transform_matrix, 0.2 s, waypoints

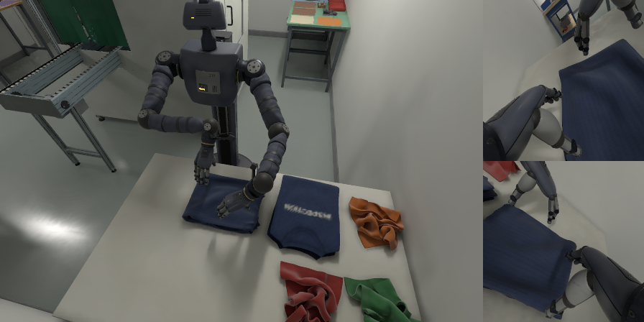R 508 105 926, 0 0 -100, 100 -6 0, 96, tips 15 -13 123, 21 106 124, 4 106 126, -12 107 121, -28 102 104. L 655 256 909, 1 -1 -100, -31 95 -1, 96, tips 15 12 123, 21 -105 124, 4 -106 125, -12 -107 122, -28 -104 102. Base. Camera 1119 396 1767, -64 -15 -75, -22 98 -1
right matrix: 0.061 0.998 0.001 0.508 0.998 -0.061 -0.001 0.105 -0.001 0.001 -1.000 0.926; gripper: 0.096; thumb: 0.015 -0.013 0.123; index: 0.021 0.106 0.124; middle: 0.004 0.106 0.126; ring: -0.012 0.107 0.121; little: -0.028 0.102 0.104
left matrix: -0.951 -0.308 0.007 0.655 -0.308 0.951 -0.011 0.256 -0.004 -0.012 -1.000 0.909; gripper: 0.096; thumb: 0.015 0.012 0.123; index: 0.021 -0.105 0.124; middle: 0.004 -0.106 0.125; ring: -0.012 -0.107 0.122; little: -0.028 -0.104 0.102
base: 0.000 0.000 0.000

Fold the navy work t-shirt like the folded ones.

right matrix: 0.105 0.994 0.001 0.519 0.994 -0.105 -0.002 0.102 -0.002 0.001 -1.000 0.920; middle: 0.004 0.107 0.126; little: -0.028 0.104 0.103
left matrix: -0.971 -0.241 0.005 0.656 -0.241 0.971 -0.003 0.251 -0.004 -0.004 -1.000 0.899; thumb: 0.015 0.013 0.123; index: 0.021 -0.106 0.124; middle: 0.004 -0.107 0.125; little: -0.028 -0.104 0.103
